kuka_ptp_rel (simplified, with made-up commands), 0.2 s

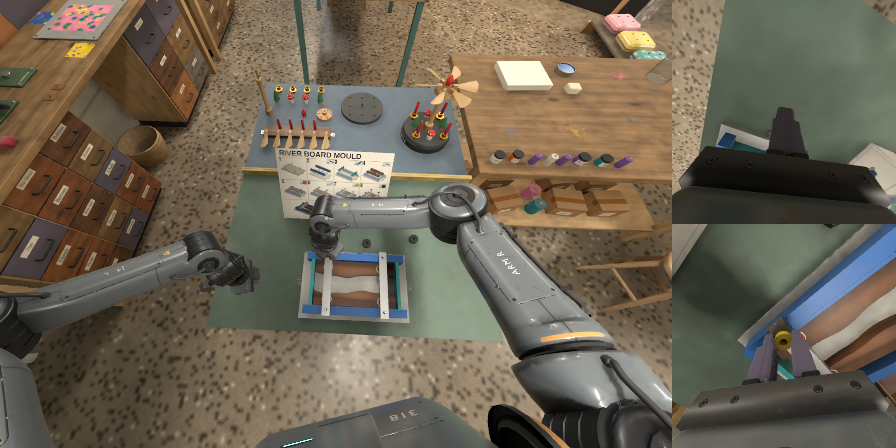R joints 70 10 -105 78 -68 -16 22, 436 -28 919, 0 0 -100, -70 -71 0, 23. L joints 78 45 -114 108 -61 -18 61, 384 232 952, 0 0 -100, 100 1 0, 0. Torso joints 597. Base. Head -12 67. Camera 217 -12 1706, 38 -8 -92, -20 -98 0

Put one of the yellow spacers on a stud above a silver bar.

R: PTP_REL {A1 -0.77, A2 -0.40, A3 -0.45, A4 -1.26, A5 0.93, A6 -0.18, A7 -0.84}
R: GRIP(0.0)
L: GRIP(0.1)
